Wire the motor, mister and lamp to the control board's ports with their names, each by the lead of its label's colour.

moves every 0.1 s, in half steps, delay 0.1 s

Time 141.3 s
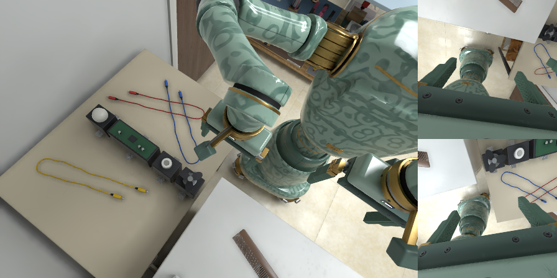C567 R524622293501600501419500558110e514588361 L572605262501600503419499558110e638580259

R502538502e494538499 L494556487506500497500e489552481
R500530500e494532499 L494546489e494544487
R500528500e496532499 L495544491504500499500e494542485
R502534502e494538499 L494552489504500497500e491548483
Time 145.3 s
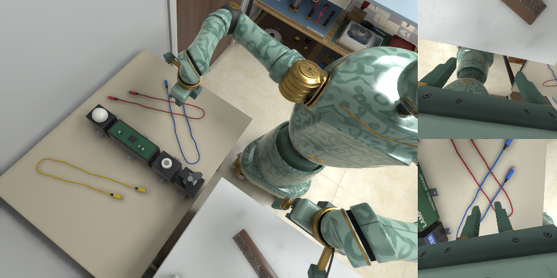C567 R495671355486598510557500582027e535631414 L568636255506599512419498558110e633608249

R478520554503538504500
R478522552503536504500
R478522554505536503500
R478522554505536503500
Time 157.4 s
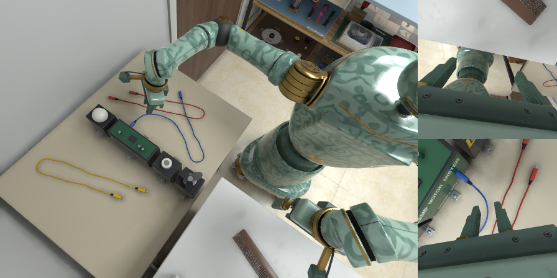C567 R469678349473596494479500598027e528642406 L568636255506599512419498558110e633608249

R521504519500538500500e510500511
R521504519500536500500
R523502517500536500500
R523504519500536498500
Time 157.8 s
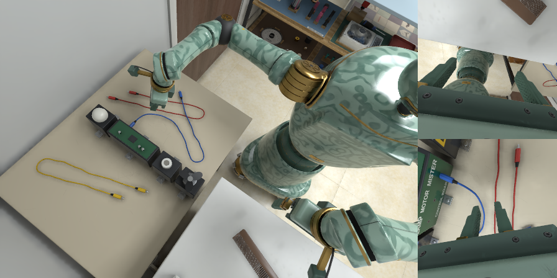C567 R473679353473596501504500600027e530641409 L568636255506599512419498558110e633608249

R523504519500536500500
R523504519500536500500e509496509
R523502519500538500500e507496507
R523504519498538500500
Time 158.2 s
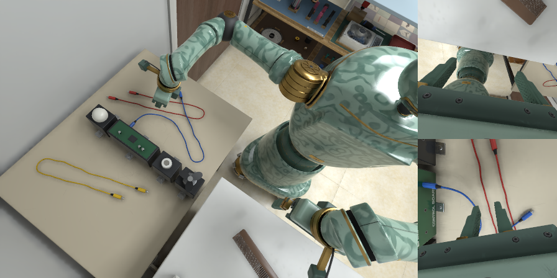C567 R478680357475596509531500595027e532640411 L568636255506599512419498558110e633608249

R523504517498536500500
R523502519500536500500
R523504519500536498500
R523504517500536498500e505490505
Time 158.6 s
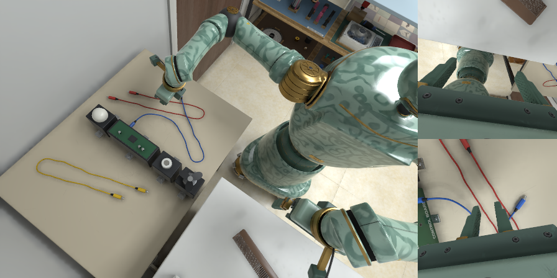C567 R483681360478596515556500583027e534636413 L568636255506599512419498558110e633608249

R523504519500536500500e507494507
R523504519500536500500
R525504518500536500500
R525502516500536500500
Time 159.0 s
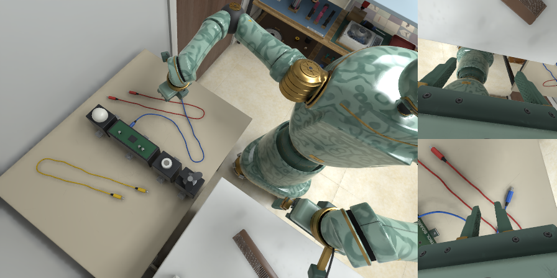C567 R488682364483596520576500564027e535634414 L568636255506599512419498558110e633607249

R523502517498536500500
R523504517498538500500
R525504516500536500500e511462506
R523502515500532500500e510444502
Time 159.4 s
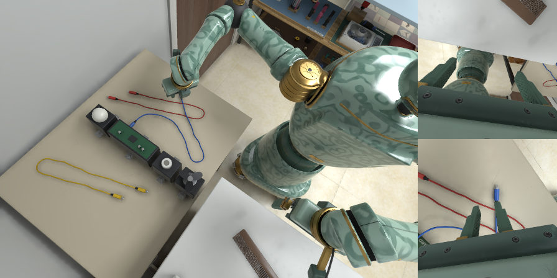C567 R493683368489596524591500541027e538628416 L568636255506599512419498558110e633608249

R518502513500526500500e510432496
R511502508498518500500e507444495
Re503474495
hold
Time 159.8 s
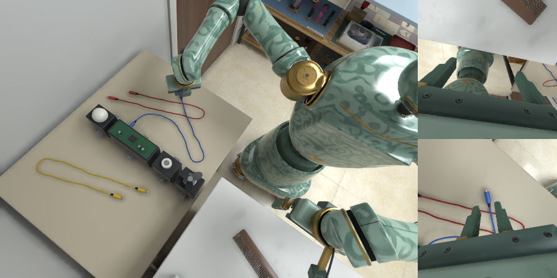C567 R496683370493597525596500527027e539617415 L568636255506599512419498558110e633608249

hold
hold
R501516506e500494498
R500532510e497492494
R498536512
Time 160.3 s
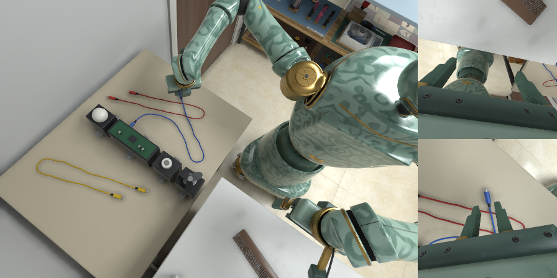C567 R496686370493597525596500528027e539616415 L568636255506599512419498558110e633608249

R498534512500502500500
R499528508
R499522506500500500500
R499514504
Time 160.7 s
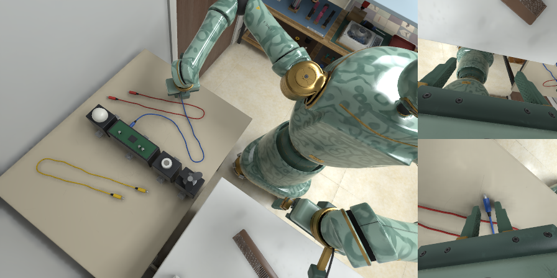C567 R495693373493597525596500527027e539617415 L568636255506599512419498558110e633608249

R500504502
hold
R502498502500500500473
hold
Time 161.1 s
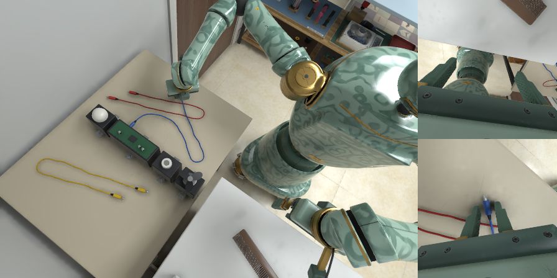C567 R495694373493597525596500527027e539617415 L568636255506599512419498558110e633608249

hold
hold
hold
hold
R500484500500492500500
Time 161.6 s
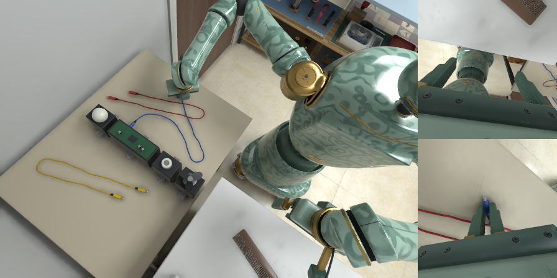C567 R495694373493597525596500527010e539617415 L568636255506599512419498558110e633608249

R500470498500482500500
R501460494500472500500e514500510
R500456490500466500500e514504510
R500460484500464500500e509502507
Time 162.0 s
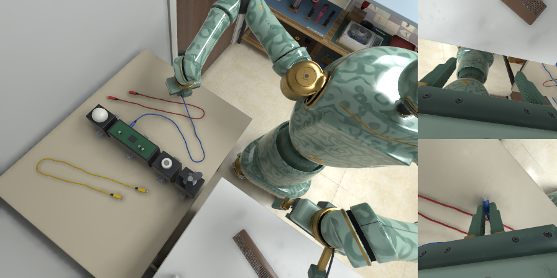C567 R495686372488597523589500545010e542617417 L568636255506599512419498558110e633608249

R503470477502464500500e502504502
R502476473502464500500e498506500
R503484469500462500500e496510499
R505492465500462498500e492510499
